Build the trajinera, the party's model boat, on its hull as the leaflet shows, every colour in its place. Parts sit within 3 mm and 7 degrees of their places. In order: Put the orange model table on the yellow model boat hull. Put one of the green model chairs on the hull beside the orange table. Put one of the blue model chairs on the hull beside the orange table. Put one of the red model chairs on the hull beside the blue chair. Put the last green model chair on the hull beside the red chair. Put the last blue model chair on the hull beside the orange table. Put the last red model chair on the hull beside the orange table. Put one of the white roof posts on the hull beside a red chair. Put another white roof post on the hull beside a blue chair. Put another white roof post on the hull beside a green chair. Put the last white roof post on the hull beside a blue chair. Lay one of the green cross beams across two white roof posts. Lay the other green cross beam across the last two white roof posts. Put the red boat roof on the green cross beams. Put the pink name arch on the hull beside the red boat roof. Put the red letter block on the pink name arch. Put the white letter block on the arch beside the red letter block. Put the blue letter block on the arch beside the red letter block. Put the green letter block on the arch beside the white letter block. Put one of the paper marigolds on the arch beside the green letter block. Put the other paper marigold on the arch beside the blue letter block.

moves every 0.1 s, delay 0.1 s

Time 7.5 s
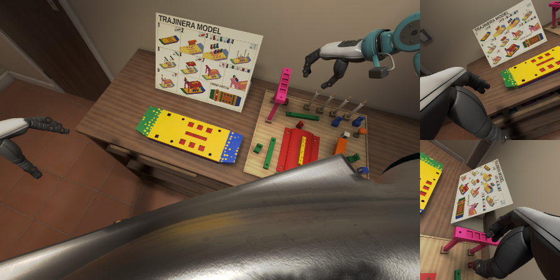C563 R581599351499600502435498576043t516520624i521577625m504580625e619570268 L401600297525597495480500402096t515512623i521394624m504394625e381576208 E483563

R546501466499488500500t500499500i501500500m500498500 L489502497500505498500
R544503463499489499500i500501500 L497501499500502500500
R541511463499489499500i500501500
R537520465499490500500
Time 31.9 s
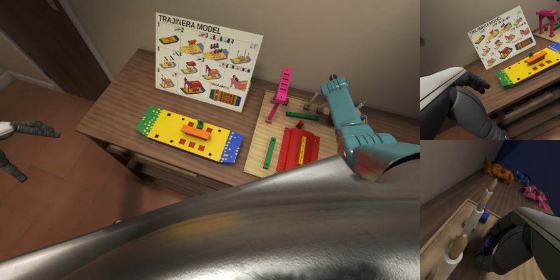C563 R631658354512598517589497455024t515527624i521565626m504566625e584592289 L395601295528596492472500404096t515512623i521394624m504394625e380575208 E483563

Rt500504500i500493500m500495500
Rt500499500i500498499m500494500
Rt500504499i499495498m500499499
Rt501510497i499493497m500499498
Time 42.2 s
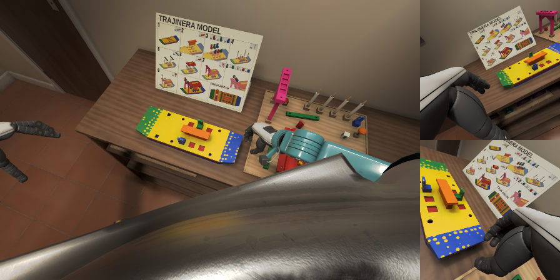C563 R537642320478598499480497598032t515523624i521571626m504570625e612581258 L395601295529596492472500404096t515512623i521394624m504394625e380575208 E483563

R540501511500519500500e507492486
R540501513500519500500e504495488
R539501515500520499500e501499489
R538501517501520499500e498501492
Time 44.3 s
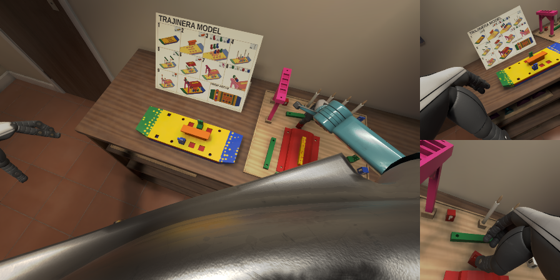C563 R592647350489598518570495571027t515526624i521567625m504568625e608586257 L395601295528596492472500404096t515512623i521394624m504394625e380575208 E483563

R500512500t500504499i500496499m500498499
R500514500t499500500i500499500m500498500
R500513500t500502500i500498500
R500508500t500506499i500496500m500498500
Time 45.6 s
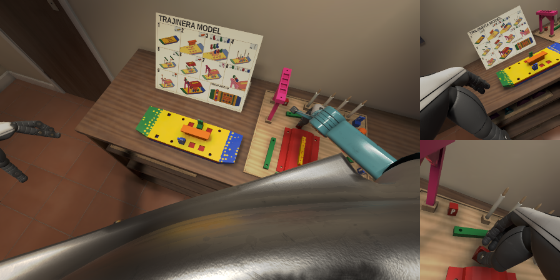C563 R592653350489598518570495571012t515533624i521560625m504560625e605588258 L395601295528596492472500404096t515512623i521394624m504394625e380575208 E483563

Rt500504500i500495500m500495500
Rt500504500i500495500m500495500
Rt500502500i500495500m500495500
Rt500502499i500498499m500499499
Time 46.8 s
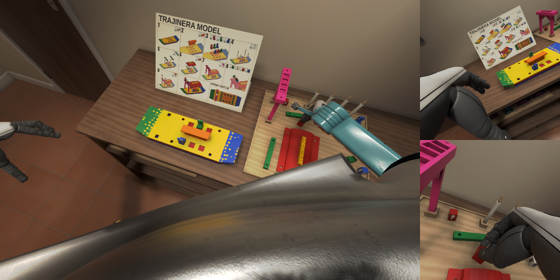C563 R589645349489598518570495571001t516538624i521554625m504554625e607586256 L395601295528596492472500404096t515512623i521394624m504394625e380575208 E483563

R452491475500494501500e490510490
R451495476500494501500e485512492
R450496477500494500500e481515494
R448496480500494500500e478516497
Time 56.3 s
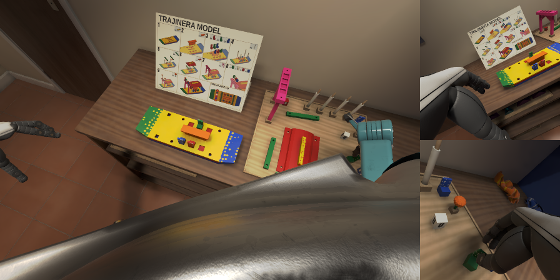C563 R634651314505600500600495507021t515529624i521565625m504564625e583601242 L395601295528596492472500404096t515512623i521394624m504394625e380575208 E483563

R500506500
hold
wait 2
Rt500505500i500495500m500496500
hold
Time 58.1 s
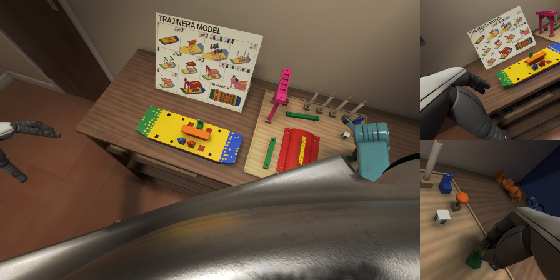C563 R634653314505600500600495507002t515538624i521554626m504555625e583601242 L395601295528596492472500404096t515512623i521394624m504394625e380575208 E483563

R488469506500492500500i499490496
R480475510500486500500
R474485513500481500500
R472493513500480500500e507495489
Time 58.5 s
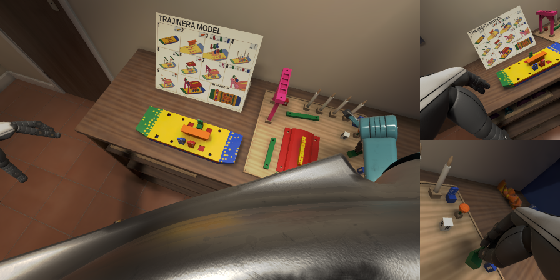C563 R629643316505600501598495518001t515538624i521554626m504555625e584600240 L395601295528596492472500404096t515512623i521394624m504394625e380575208 E483563

R472497513500480500500
R473498513500480500500
R473498512500480501500
R473499511500480501500
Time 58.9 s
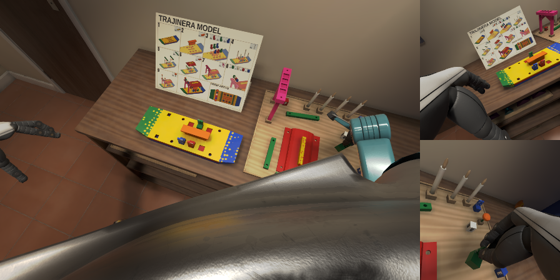C563 R618641322505600502589495546001t515538624i521554626m504555625e587598236 L395601295528596492472500404096t515512623i521394624m504394625e380575208 E483563

R473499510500480501500
R474498510500480500500
R474498510500480500500
R474499509500480500500e514492499
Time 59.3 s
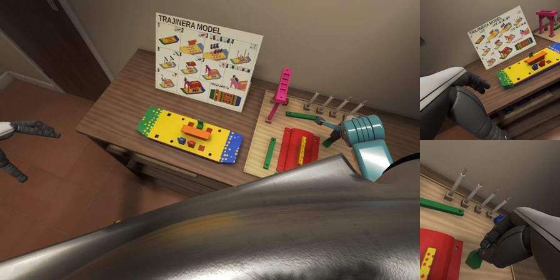C563 R606640327504600503572495569001t515538624i521554626m504555625e590596235 L395601295528596492472500404096t515512623i521394624m504394625e380575208 E483563

R475499508501480501500e515491500
R475498507500481501500e515491501
R475498506500481501500
R475498506500480500500
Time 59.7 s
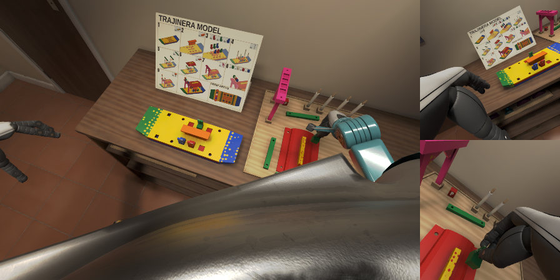C563 R595640330503600504549495587001t515538624i521554626m504555625e596592235 L395601295528596492472500404096t515512623i521394624m504394625e380575208 E483563

R476499506500480500500
R476499506500480500500
R476499505500480501500
R476498504500480501500
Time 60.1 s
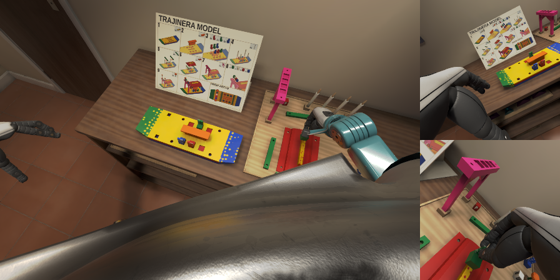C563 R585639333502600505522495597001t515538624i521554626m504555625e602589237 L395601295528596492472500404096t515512623i521394624m504394625e380575208 E483563

R476498504500480500500
R477499504500480500500
R477499503500481501500
R477498502500481501500
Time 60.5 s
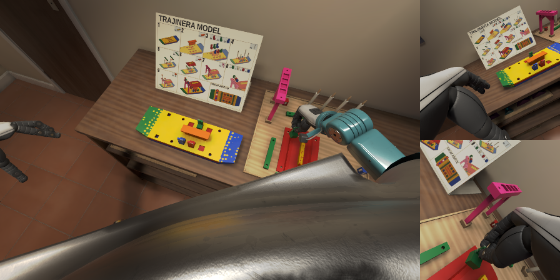C563 R575638335500600505493495600001t515538624i521554626m504555625e608584243 L395601295528596492472500404096t515512623i521394624m504394625e380575208 E483563

R477498502500480500500
R477499502500480500500
R477499502500480501500i499491497m500494497
R477498501500480501500
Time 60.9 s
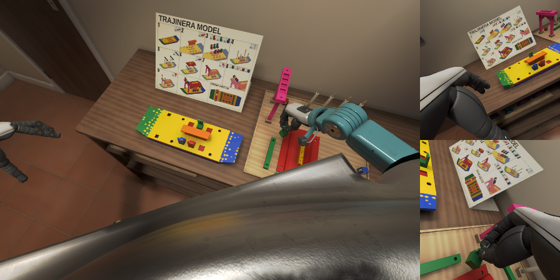C563 R565638336499600505465495593001t515538624i521554626m504555625e614579251 L395601295528596492472500404096t515512623i521394624m504394625e380575208 E483563

R478498501500480500500
R478499500500480500500
R478499500500480501500
R478498499500480501500
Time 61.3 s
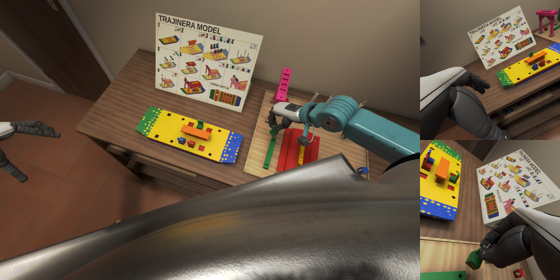C563 R555637336498600504439495579001t515538624i521554626m504554625e617574262 L395601295528596492472500404096t515512623i521394624m504394625e380575208 E483563

R479498499500481500500
R478499499499481500500
R478499498499480500500
R478498498500480500500
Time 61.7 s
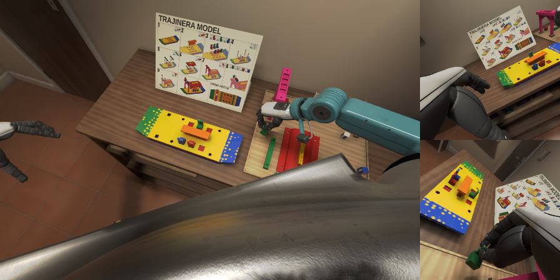C563 R546637336496600503419495559001t515538624i521554626m504554625e617571272 L395601295528596492472500404096t515512623i521394624m504394625e380575208 E483563

R479498498500480501500
R479499497500480501500
R479499497500480500500
R478499497500480500500
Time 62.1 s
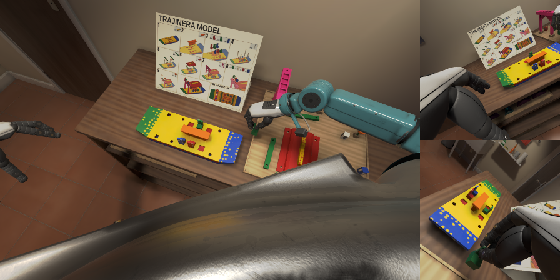C563 R537636335495600502406495533001t515538624i521554626m504554625e613573280 L395601295528596492472500404096t515512623i521394624m504394625e380575208 E483563

R478499497500480500500
R479499496500480500500
R479498496500480500500
R479498496500480500500
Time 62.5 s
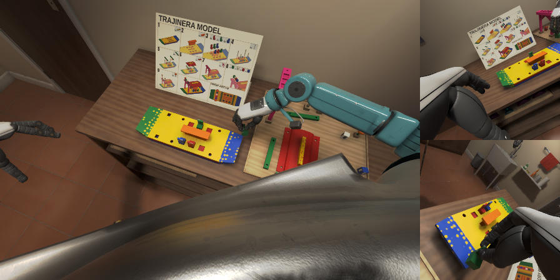C563 R528636333495600500400495504001t515538624i521554626m504554625e605578287 L395601295528596492472500404096t515512623i521394624m504394625e380575208 E483563

R480499496500481500500t500512496m500495498
R480499495500481500500
R480499495500480500500
R479499494500480500500
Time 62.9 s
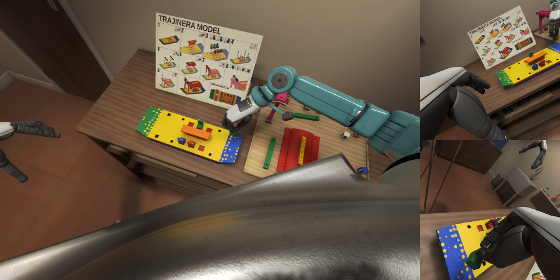C563 R519635332495600499403495476001t515538624i521554626m503554625e596581294 L395601295528596492472500404096t515512623i521394624m504394625e380575208 E483563

R480499494500480500500
R480498494500481500500
R480498494500481500500
R480499494500480499500
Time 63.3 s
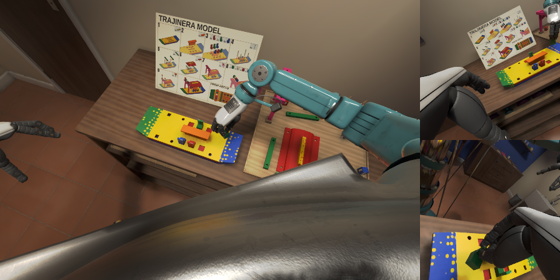C563 R511635329495600498414495449001t515538624i521554626m503554625e586582300 L395601295528596492472500404096t515512623i521394624m504394625e380575208 E483563

R480499494500480499500
R480499493500480500500
R480500493500480500500
R480501493500481500500
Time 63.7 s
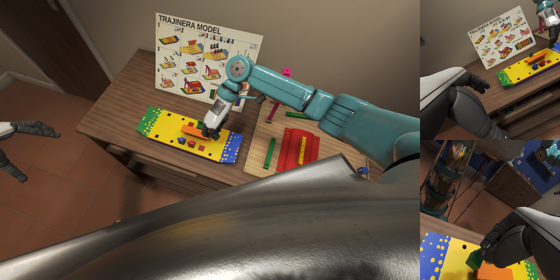C563 R502634326497600496433495426001t515538624i521554626m503554625e573582306 L395601295528596492472500404096t515512623i521394624m504394625e380575208 E483563

R480506494500481500500
R480514494500481500500
R484522494500484500500
R491526496500491500500
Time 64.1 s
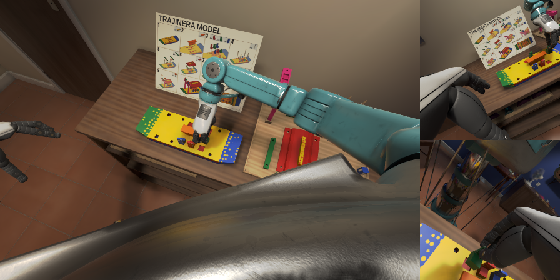C563 R494637324498600495456495410001t515538624i521554626m503554625e559582310 L395601295528596492472500404096t515512623i521394624m504394625e380575208 E483563

R497522499500496500500
R500512500
hold
hold
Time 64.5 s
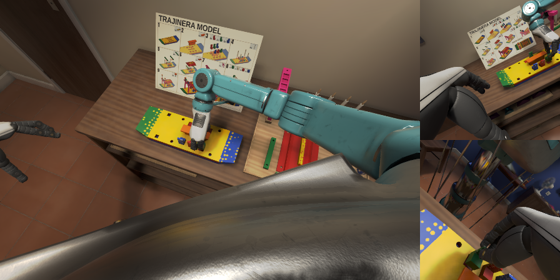C563 R492646323498600495465495407001t515538624i521554626m503554625e552582309 L395601295528596492472500404096t515512623i521394624m504394625e380575208 E483563

hold
R500500499500500502500
R500501499501500504500
R500502499
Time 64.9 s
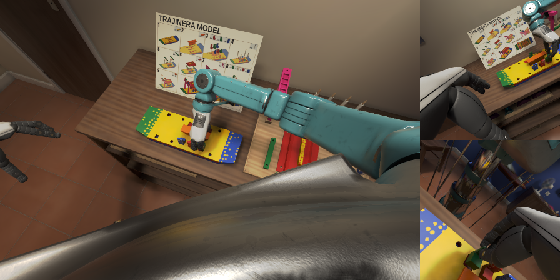C563 R492646323496600495465494407001t515538624i521554626m503554625e552583309 L395601295528596492472500404096t515512623i521394624m504394625e380575208 E483563

R500503499500500502500
R500504500
R500504500
R500504500
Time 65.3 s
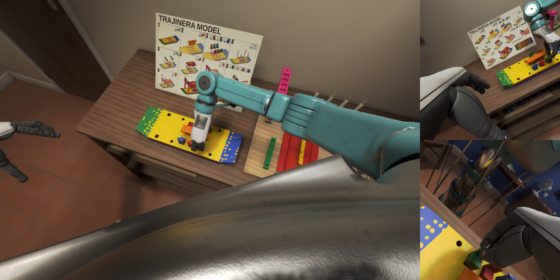C563 R492647322494600496465494407001t515538624i521554626m503554625e554584308 L395601295528596492472500404096t515512623i521394624m504394625e380575208 E483563

R500505500
R500505500
R500504500
R500503500
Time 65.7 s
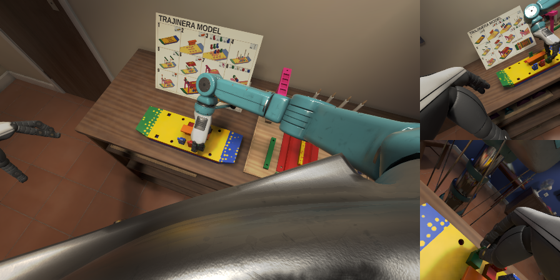C563 R492649322494600496465494407001t515538624i521554626m503554625e553584308 L395601295528596492472500404096t515512623i521394624m504394625e380575208 E483563

hold
hold
Rt500506498i500495498m501497498
Rt500501500i500499500m500499500
R500500500t500499500i500501500m500501500
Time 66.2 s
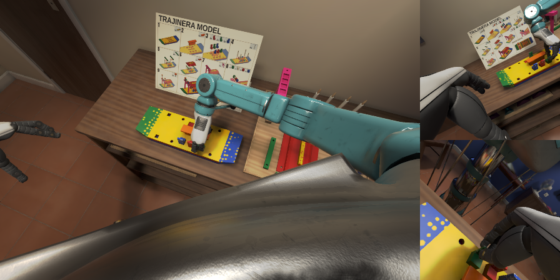C563 R492649323494600496465494407002t514537624i521554626m504554625e553584308 L395601295528596492472500404096t515512623i521394624m504394625e380575208 E483563

Rt500499500i500502500m500502500
Rt500498500i500502500m500503500
Rt500498500i500503500m500503500
Rt500493500i500508500m500507500
Rt501495500
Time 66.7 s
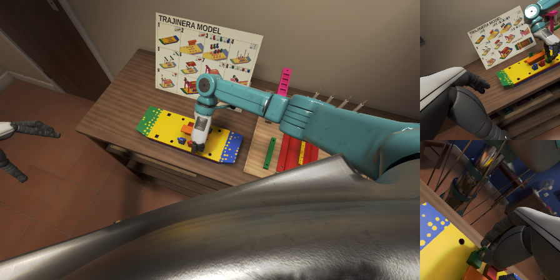C563 R492649322494600496465494407007t514535624i521557626m504557625e553584308 L395601295528596492472500404096t515512623i521394624m504394625e380575208 E483563

Rt501497500i500505500
hold
Ri500500499
hold
R501492500
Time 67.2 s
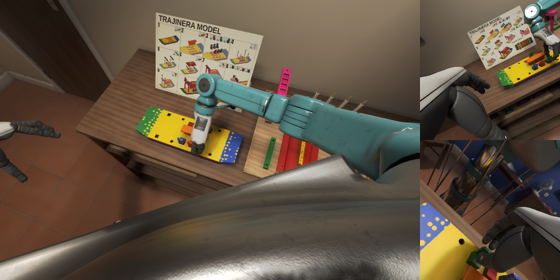C563 R492649322494600496465494407018t515530624i521563626m504563625e553584308 L395601295528596492472500404096t515512623i521394624m504394625e380575208 E483563

R501479500
R504466502500504500500
R509458504500509500500
R515464506500514500500
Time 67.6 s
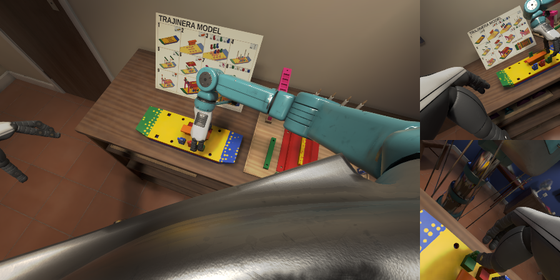C563 R492641323494600496463494407018t515530624i521563625m504563625e557583309 L395601295528596492472500404096t515512623i521394624m504394625e380575208 E483563

R519478508500518500500
R520493509499520500500
R521502509499520500500
R521507509500520500500
